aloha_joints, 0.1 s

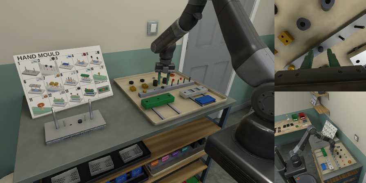R joints -7 53 77 0 50 37, 622 3 65, 0 0 -100, -49 -87 0, 38. Torso joints 539. Base. Camera -113 575 499, 77 -42 -48, -46 -89 3
[-0.121, 0.922, 1.344, 0.001, 0.874, 0.638, 0.35, 0.539, 0.000, 0.000, 0.000]

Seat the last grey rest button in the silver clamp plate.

[-0.120, 0.952, 1.348, 0.001, 0.842, 0.636, 0.35, 0.539, 0.000, 0.000, 0.000]
